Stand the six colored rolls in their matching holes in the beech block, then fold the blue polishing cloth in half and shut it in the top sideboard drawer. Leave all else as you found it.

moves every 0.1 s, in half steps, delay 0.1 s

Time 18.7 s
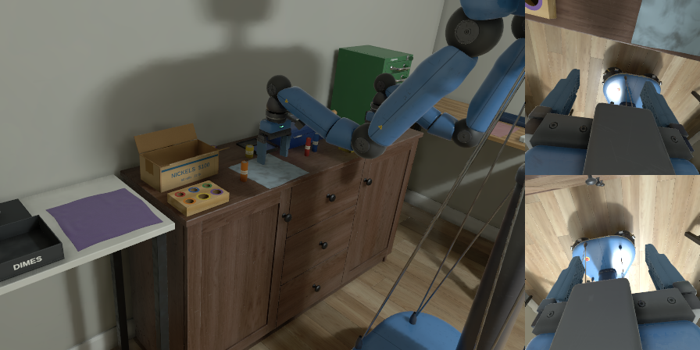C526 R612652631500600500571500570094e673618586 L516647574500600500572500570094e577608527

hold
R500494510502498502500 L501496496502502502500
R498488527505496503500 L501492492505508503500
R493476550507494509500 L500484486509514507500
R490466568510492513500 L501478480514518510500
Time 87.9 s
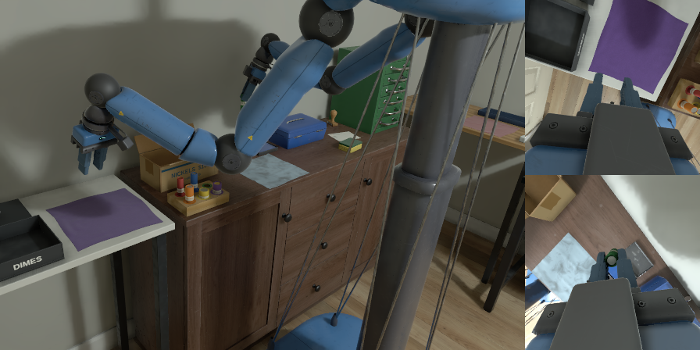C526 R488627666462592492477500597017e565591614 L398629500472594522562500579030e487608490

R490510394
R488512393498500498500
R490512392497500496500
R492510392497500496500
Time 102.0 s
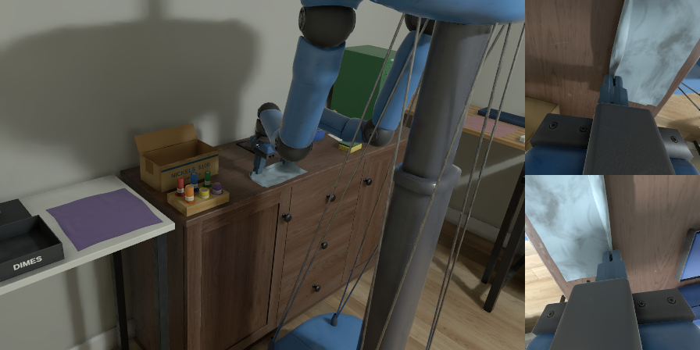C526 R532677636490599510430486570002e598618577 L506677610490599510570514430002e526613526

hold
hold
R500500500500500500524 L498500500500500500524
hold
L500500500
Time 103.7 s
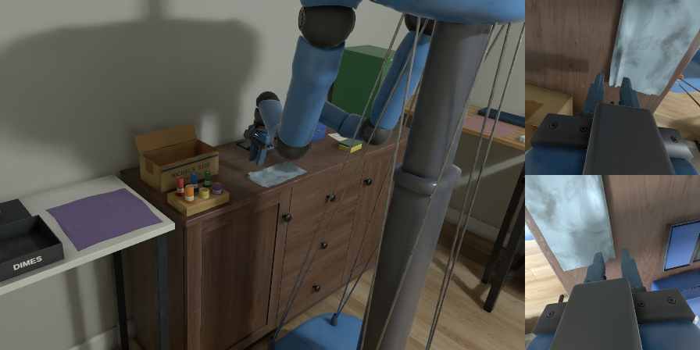C526 R530666638488599512431483570026e596618579 L503666612489599511570516430026e526613527

R527470490494516503500 L465456497498500498500
R537486490490518503500 L444460502495500497500
R547496489488520504500 L424462505493500495500
R557498487488524504500 L414460507493500495500
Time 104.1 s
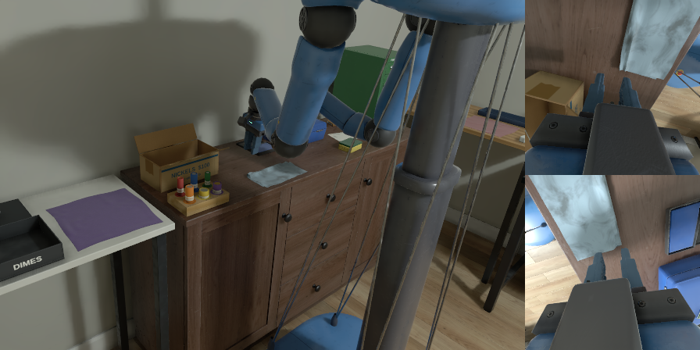C526 R536659636487599509440485578026e599619577 L496655611490599510570514430026e522611529

R565494486488528504500 L413454503495500495500
R568492484486530504500 L413454497495498493500
R570492481487530506500 L410462493493498493500
R564494484487530506500 L414468493493500495500
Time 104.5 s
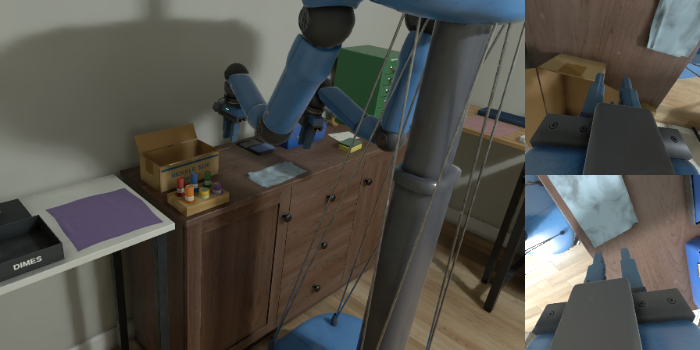C526 R550657633485599502458491590026e607620571 L477646612495600506571507430026e512605538

R555494488488526504500 L424472491493500495500
R543494489490520503500 L438478493
R533496491492514503500 L455484497498500498500
R519498495496508503500 L475490498498500498500
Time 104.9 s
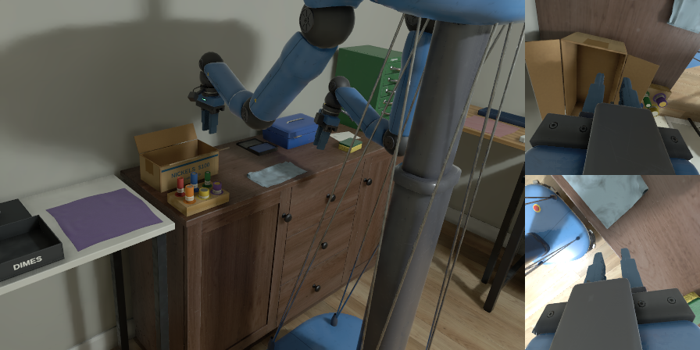C526 R562656630480598497477498597026e612620565 L460640610499600501571501430026e501598543

R508498499 L491496497
hold
hold
hold
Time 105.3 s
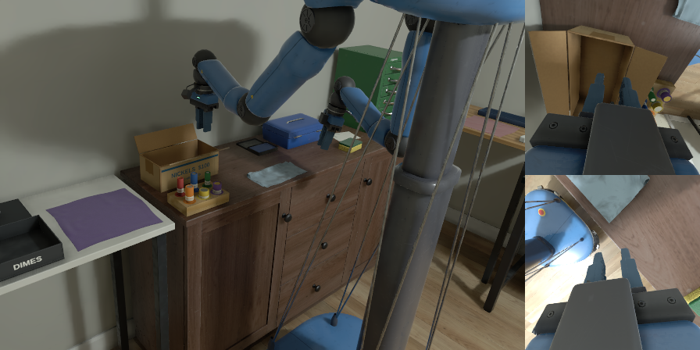C526 R565656629479598496480500598026e612620563 L457639610500600500571500430026e499596544

hold
B500499500
B497495500
B492489499
B487482498
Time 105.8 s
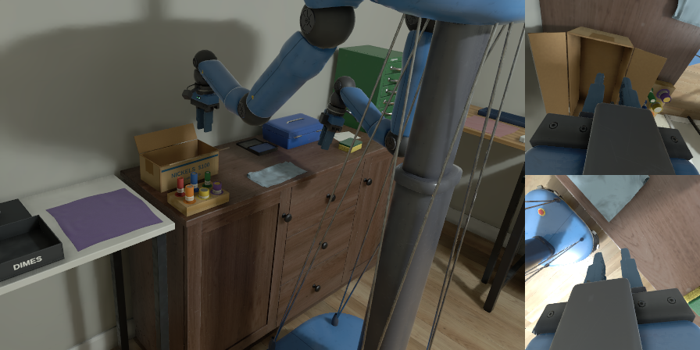C526 R565656629480598496480500598026e613620564 L458639610500600500571500430026e500596544

B482475498
B478469498
B476465498
B474463498
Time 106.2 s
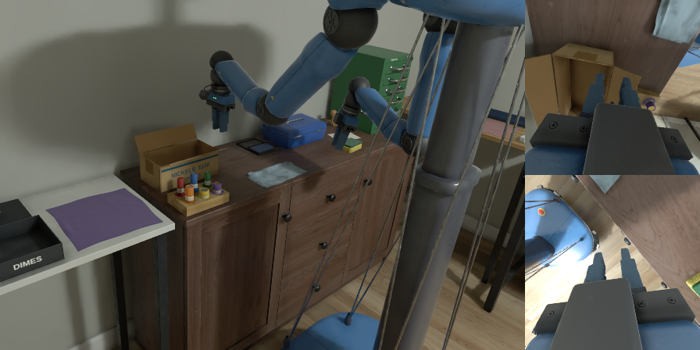C526 R581656632479598496481500598026e626620565 L473639613500600500571500429026e513596546

B473462498
L498500500 B474463497
B476465497
B478469498
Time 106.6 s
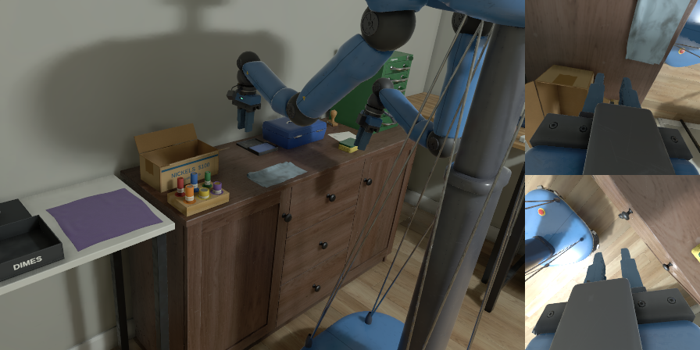C526 R603656635479598497482500598026e647620568 L494639617500600500570500429026e533596550

B481474499
B486480499
B491486499
B496494499
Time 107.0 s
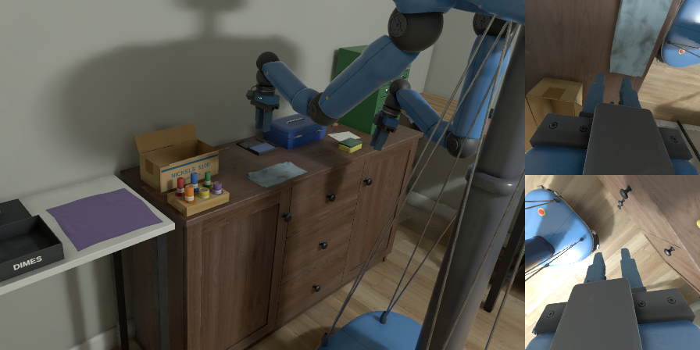C526 R617656636479598497482500598026e662620569 L509639619500600500570500429026e548596552

hold
hold
hold
hold
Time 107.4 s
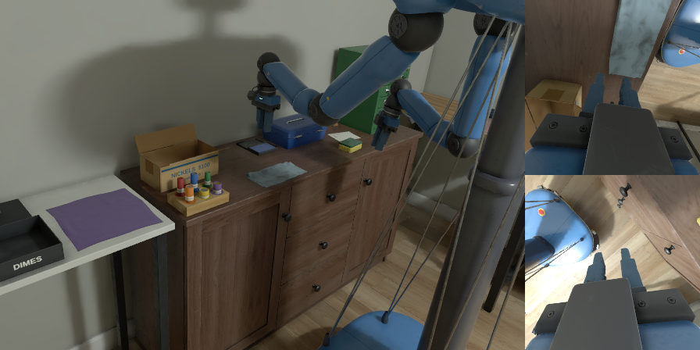C526 R617656636479598497482500598026e663620570 L508639619500600500570500429026e550596553

hold
hold
hold
hold
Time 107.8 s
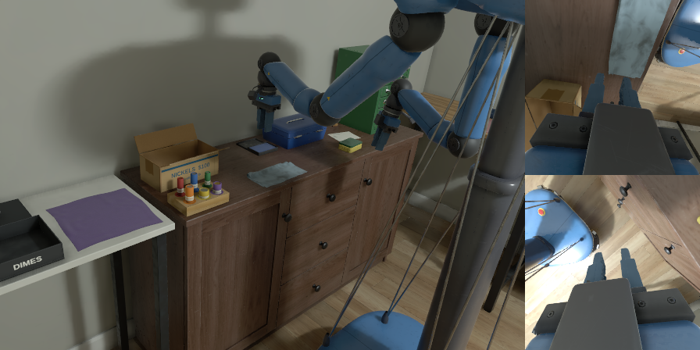C526 R617656636479598497482500598026e663620570 L509639620500600500570500429026e550596553

hold
R500502500 L500502500
R500512500e500512500 L502510500e500512500
R502526500e500528500 L502526500e500528500
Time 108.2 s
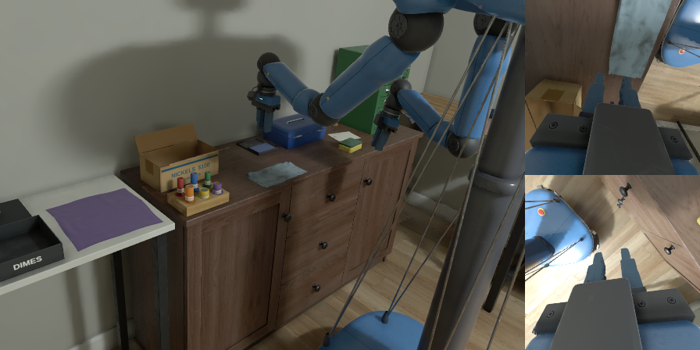C526 R617656637479598497482500598026e664620570 L509639620500600500570500429026e550596553

R502538500e500540500 L500540500e500540500
R500548500e502542498 L498548500e500544500
R498552500e502542498 L498550500e500544498
R500546500e500540498 L500546498e502542498
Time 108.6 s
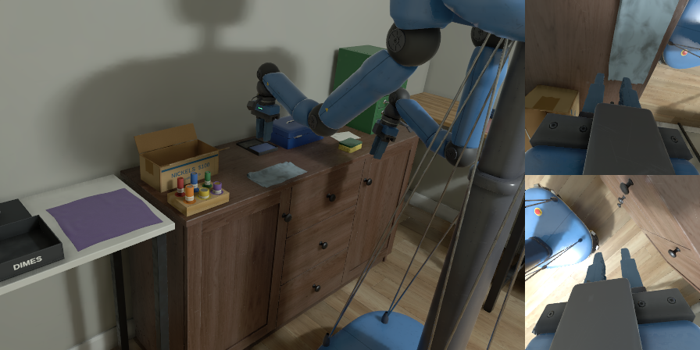C526 R617666636479598497482500598026e664628569 L509649620500600500570500429026e550603552

R500538500e500540500 L502540498e500540500
R500536500e500540500 L502536500e500540500
R500538500e500540500 L500538500e500540500
R500538500e500540500 L500540500e500540500
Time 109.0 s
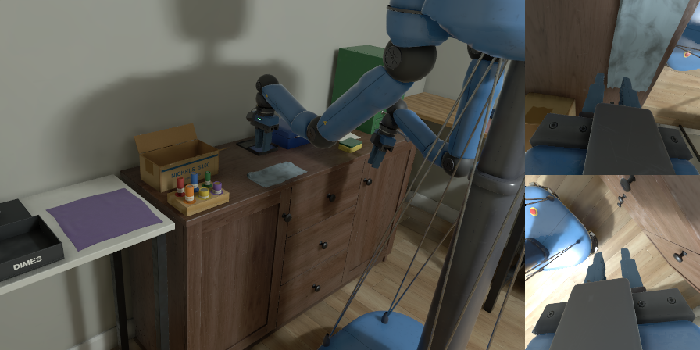C526 R617675637479598497482500598026e664637569 L509658619500600500570500429026e550613552

R500538498e500540500 L500538500e500540500
R500530500e498540502 L500530500e498538502
R502516500e498530502 L500514500e498526502
hold
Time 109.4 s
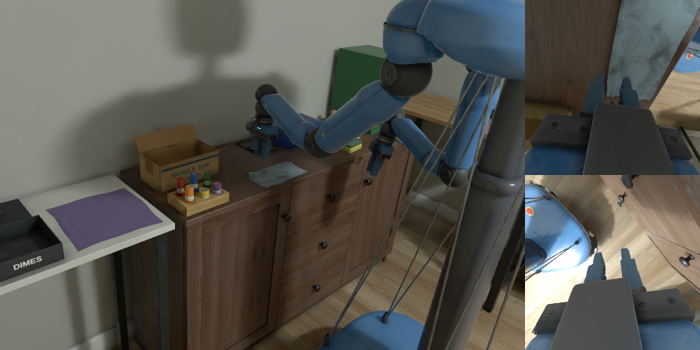C526 R617683637479598497482500598026e664646569 L509666619500600500570500429026e550621552

hold
hold
hold
R494504499500504502500
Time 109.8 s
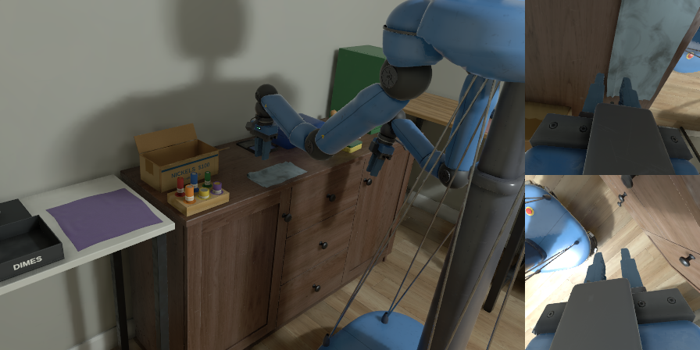C526 R617683636479598497482500598026e664647570 L509666619500600500570500429026e550623553

R488510500501510504500
R482516501501518508500
R478518499500524510508
R472522500500528510500
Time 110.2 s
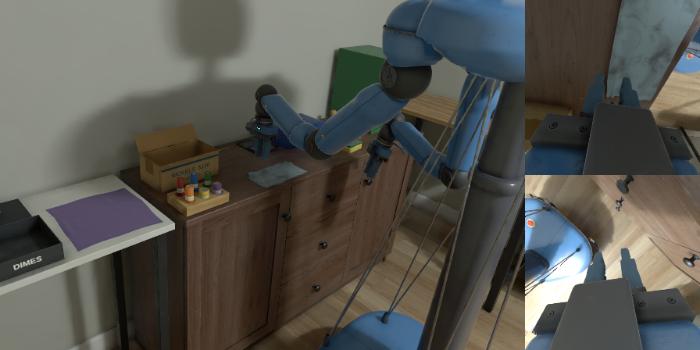C526 R614685637475597499492499600026e664647568 L509666619500600500570500429026e550623553

R470526501502530512515
R470528501502530512500
R468526503502532512506
R468528503502532514500
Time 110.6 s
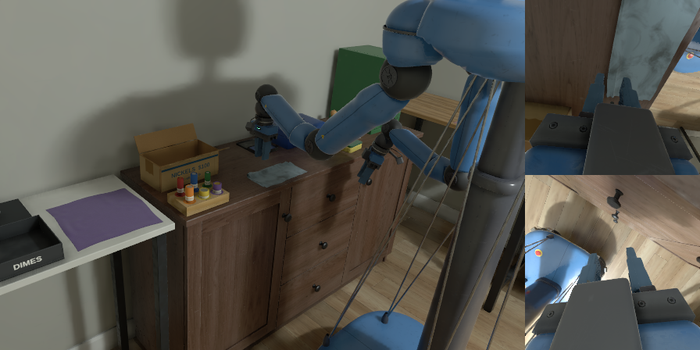C526 R607691637467594506516499599047e666647565 L509666619500600500570500429026e550623553

R470528501502532514507
R470526501504532512500
R470526502503532510500
R470528502503532510500
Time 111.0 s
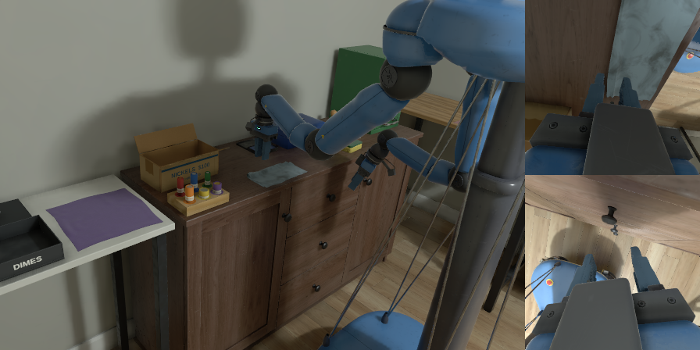C526 R600697637462591517540499592054e669646562 L509666619500600500570500429026e550623553

R470526502506532511500
R470526504507532509500
R472526504505532509500
R476522502505528509500
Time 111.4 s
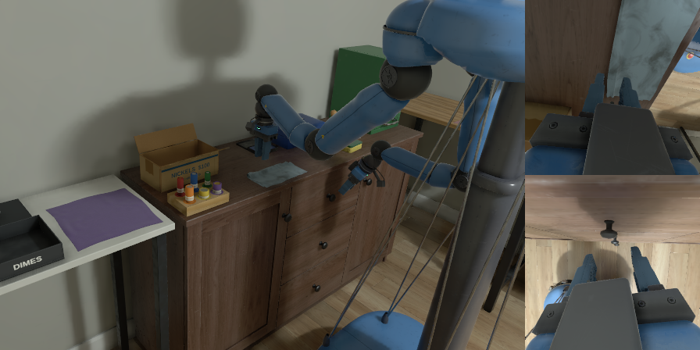C526 R594704638462587530561499579054e671646562 L509666619500600500570500429026e550623553

R480520501505524507500
R484514502505518505500
R488508502503512504500
hold
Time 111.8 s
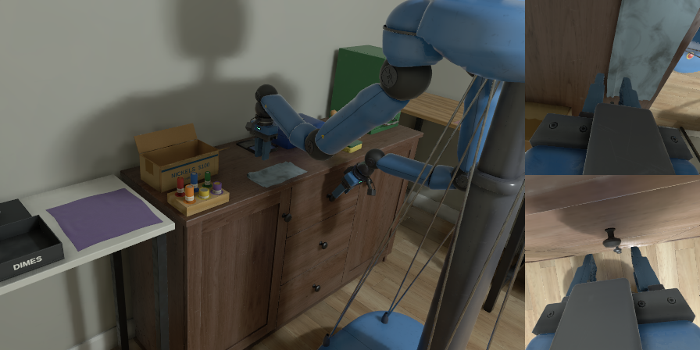C526 R589708638463584540573500568054e672646564 L509666619500600500570500429026e550623553

hold
R500500500
hold
R500502500
R495512507
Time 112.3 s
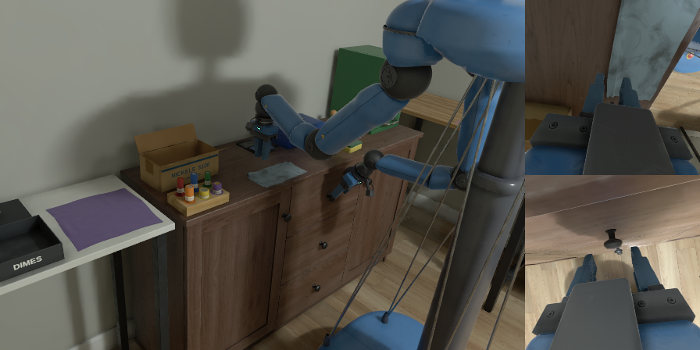C526 R589708639463584540574500567054e671646565 L509666619500600500570500429026e550623553

R490524514500500500493
R485534519
R481540523500500500491
R483534521
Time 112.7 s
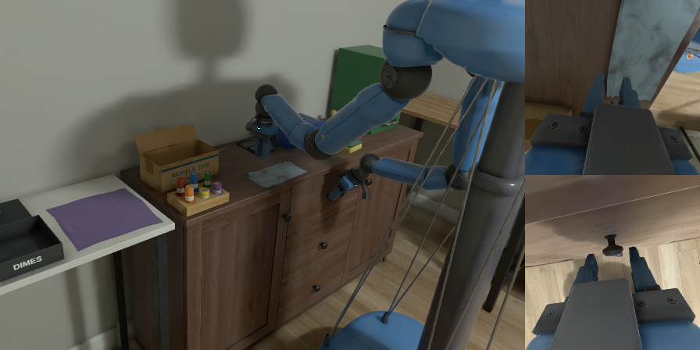C526 R586714642463584540574500567045e668647567 L509666619500600500570500429026e550623553

R486524514
R493512507
hold
hold
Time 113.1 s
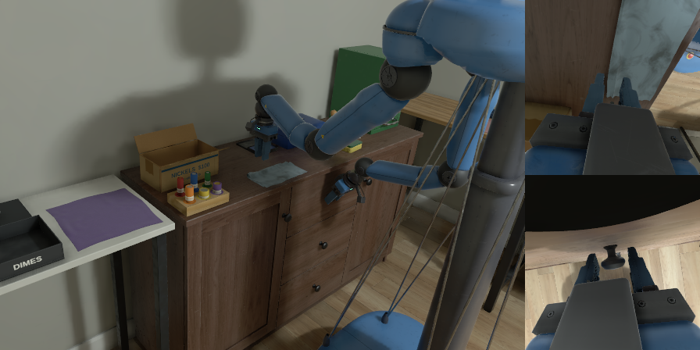C526 R584719645463584540574500567045e664647571 L509666620500600500570500429026e550623553

R500500500500500500460
R500500500500500500460
R500500500502500500460
hold
R500500498500500500463
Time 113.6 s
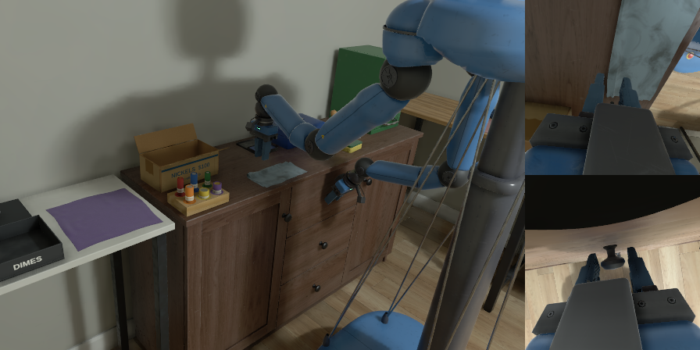C526 R584719645463584541574500567037e664647571 L509666619500600500570500429026e550623553

hold
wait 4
R512498486
R526498472
R545500449
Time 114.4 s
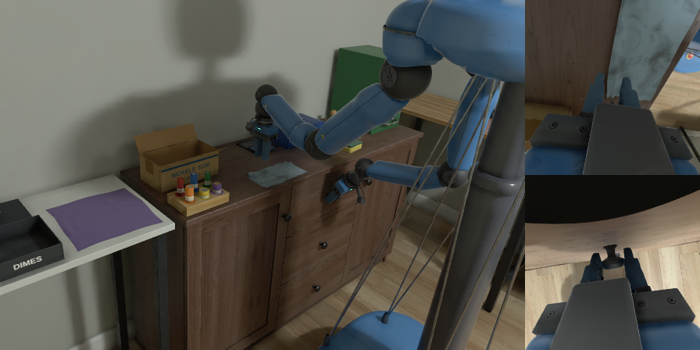C526 R584719645463583541574500567034e664647571 L509666620500600500570500429026e550623553

R557500433
R562500428
R559500433
R547500446
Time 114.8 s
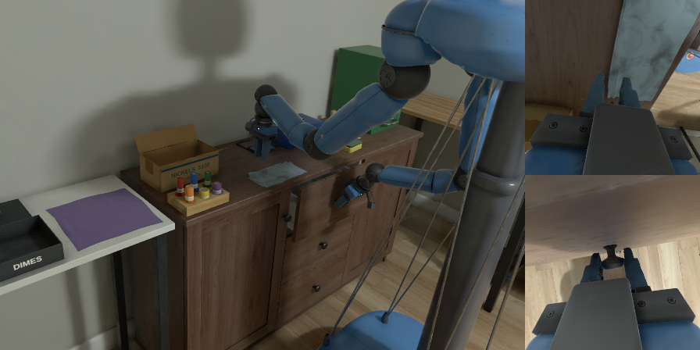C526 R593719635463583542574500567034e675646562 L509666620500600500570500429026e550623553

R533500461
R520500475
hold
hold
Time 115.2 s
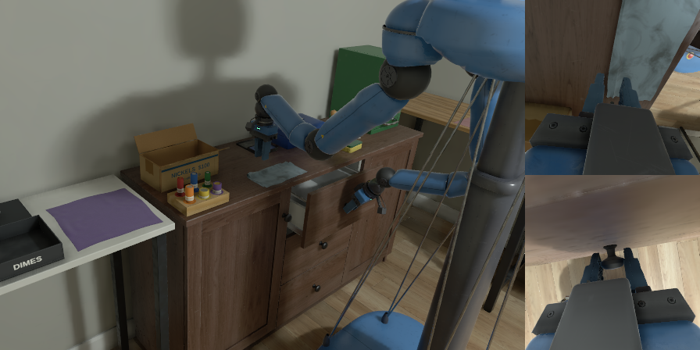C526 R599719628463583542574500567034e682644557 L509666620500600500570500429026e550623553

R520500475
R533500461 L502498498
R546500444
R555500435
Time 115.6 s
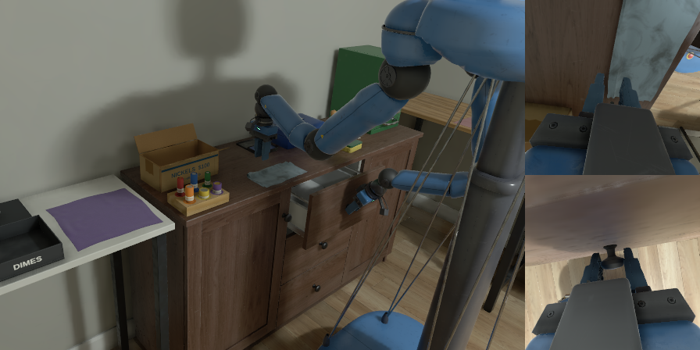C526 R602719625463583542574500567034e685643556 L509666620500600500570500429026e550623553

R560500430
R560500428
R556500431
R553500435
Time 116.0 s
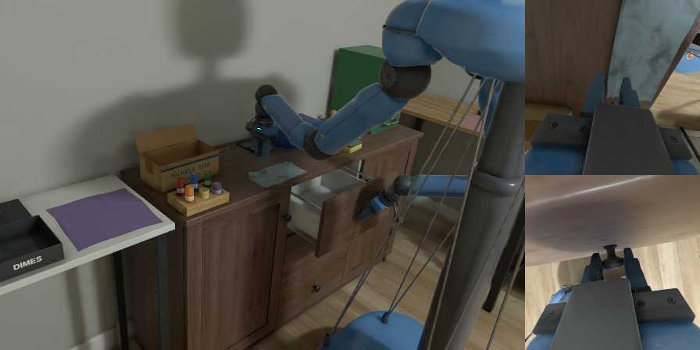C526 R613719613463583542574499567034e698637551 L509666620500600500570500429026e550623553

R542500445
R532500459
R518500473
hold
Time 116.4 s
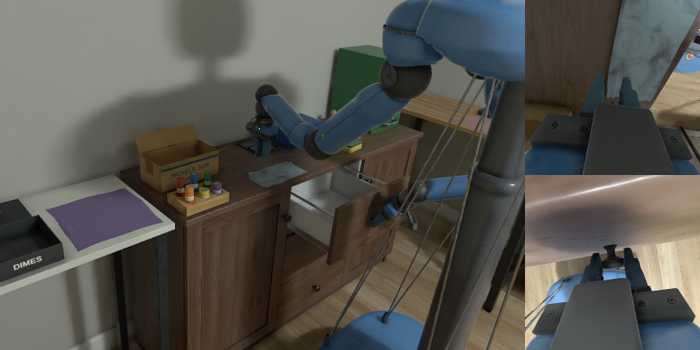C526 R621719604463583542574499567034e709632555 L509666620500600500570500429026e550623553

hold
hold
R504500489496502499516
hold
hold
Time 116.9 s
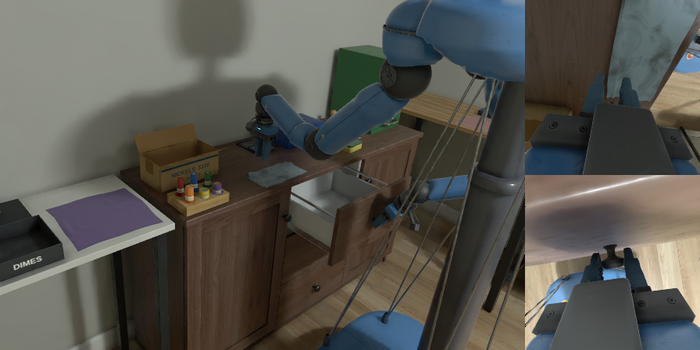C526 R622719603463583542574499567034e710632556 L509666620500600500570500429026e550623553

hold
hold
R500500498500500500500
R502492498 L493504497500500500504
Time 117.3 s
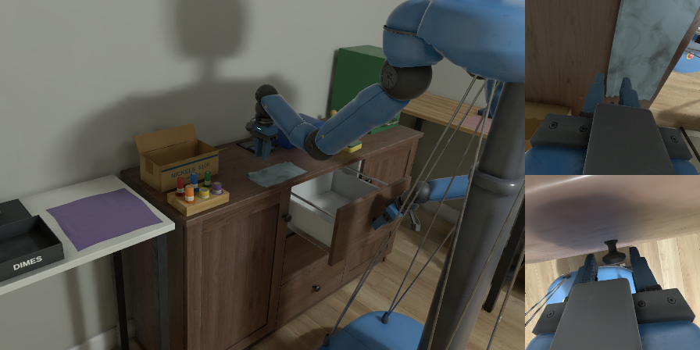C526 R622719601464584541575500567050e711632556 L509666619500600500570500429026e550623552

R507478493 L484514486
R512458486498496498500 L478520477500500500508
R513438478498490498500 L476518473
R510424472495482497500 L481514481
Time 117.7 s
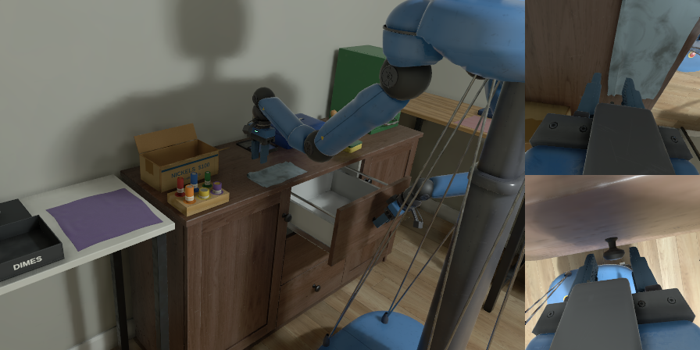C526 R624714600463584540574500568050e715629558 L506669617500600500570500429034e549624551

R502414471493472493500
R486412476493468491496 L500500498
R469416482495466491500
R453426495495466491493
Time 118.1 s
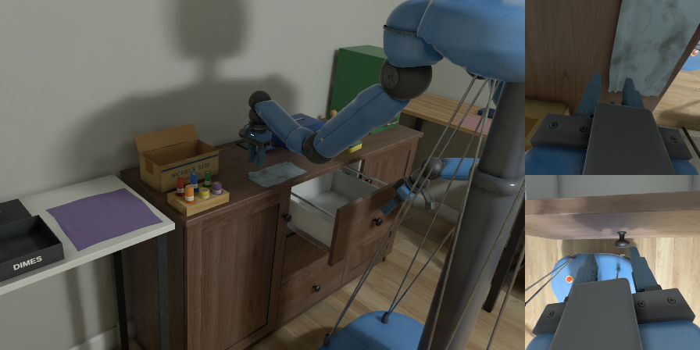C526 R624695594461588529560500580050e720624552 L504670614500600500570500428034e548624549

R439440509494466489500 L498500500
R429454523494466489500
R424464532497466490500
R421474538497466490495
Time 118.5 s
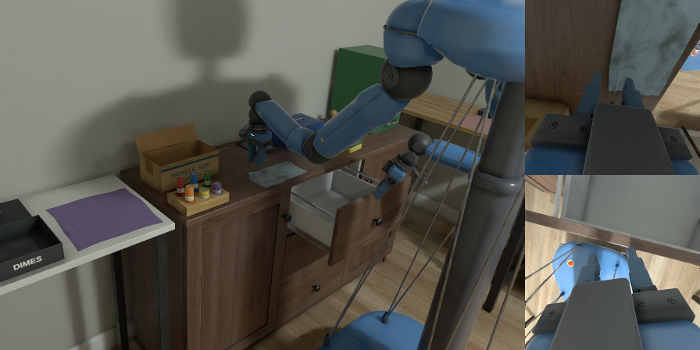C526 R611682595462591515537500593043e704634551 L503670614500600500570500429034e548624549

R417480543498466488500
R418484545498468488500
R417486543500468488500
R417488543500466490496
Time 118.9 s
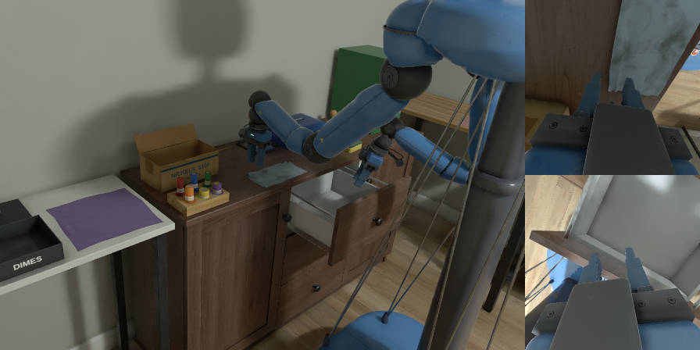C526 R593677605468594505512499599038e678645563 L503670614500600500570500428034e548624549

R419490542500466490500
R419490542502468488500
R419490540504468487500
R417490541504468489500
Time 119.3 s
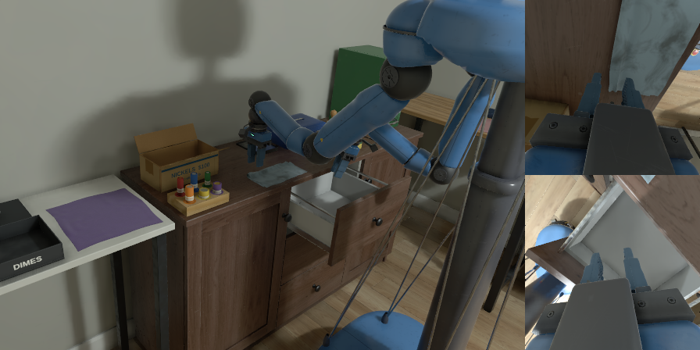C526 R575675614476597498486499599034e653647577 L503670614500600500570500429034e548624549

R417492541504468489500
R417490543504468489500
R417490543504468489500
R415490543506468489500
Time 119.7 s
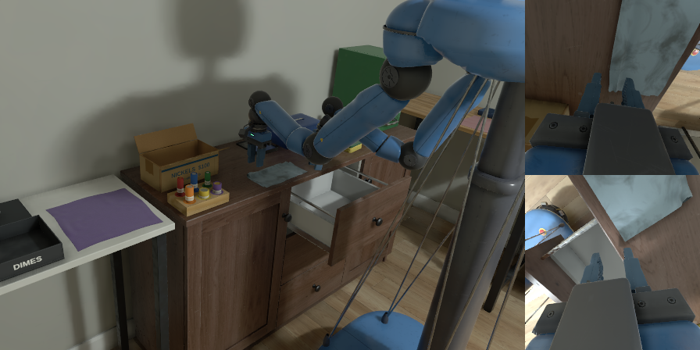C526 R556673623486599496461498592034e631640589 L503670614500600500570500429034e548624549

R413490543506468489500
R419488542507470491500
R427490539507472493500
R442494531505478493500
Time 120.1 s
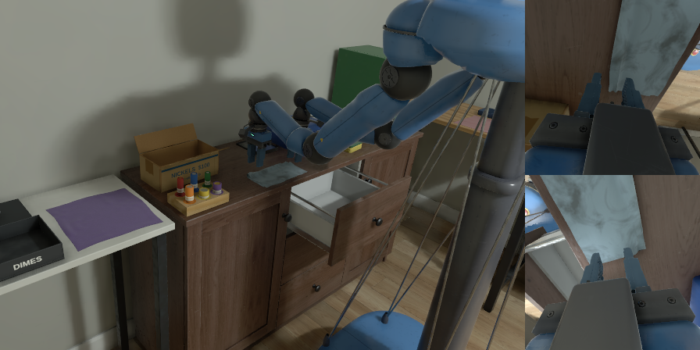C526 R538671633496600497440499580034e610626599 L503670614500600500570500429034e548624549

R459494520503484495500
R475496512504492497500
R491498505502498500500
hold
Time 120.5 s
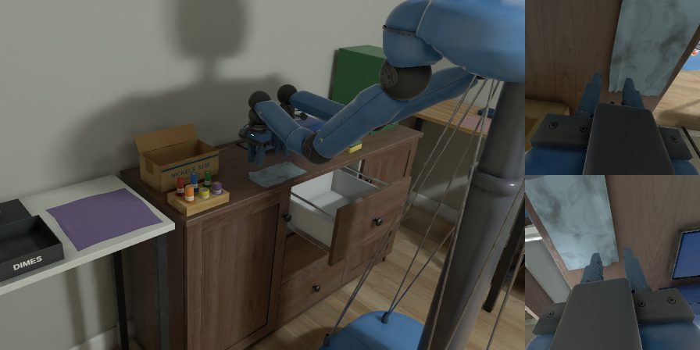C526 R528670638501600500430500571034e599614603 L503671614500600500570500428034e548624549

hold
hold
hold
R500500498
R500502498
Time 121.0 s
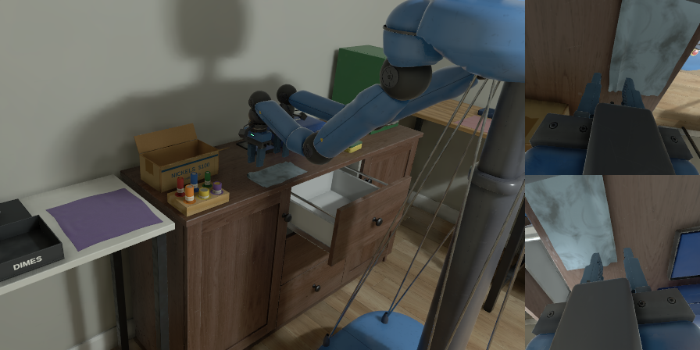C526 R528670638500600500430500572034e599614603 L503670614500600500570500428034e548624549

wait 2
R500498500
hold
R500502500
R500512498 L500510498
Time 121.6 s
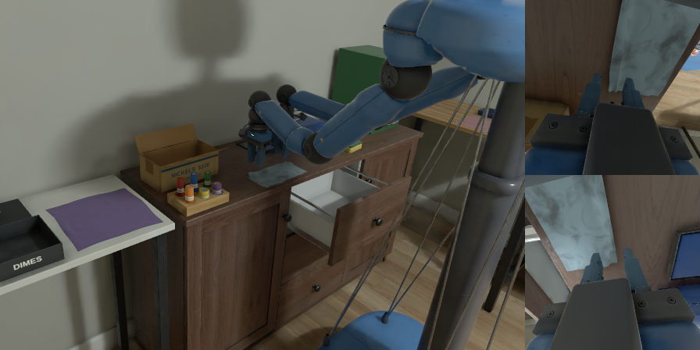C526 R527670638500600500430500572034e599614603 L503670614500600500570500428034e548624549

R502522498 L500522498
R502534500 L500534498
R502542500 L500538498
R502536500 L500534498
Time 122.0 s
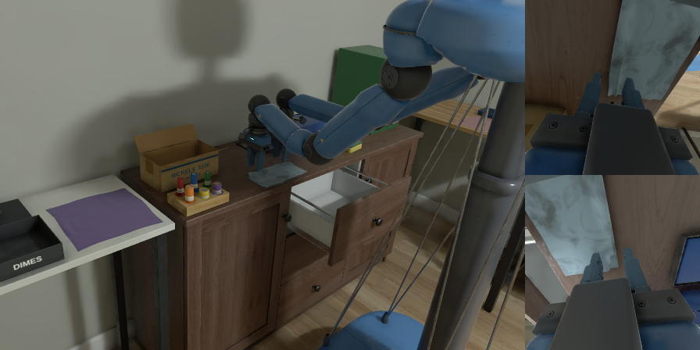C526 R528675638500600500430500572034e599614603 L503675614500600500570500428034e548625549

R502526500500500500489 L500524498500500500489
R502512498 L502512498
R504502497500500500478 L503502495500500500478
R503502495 L503500495
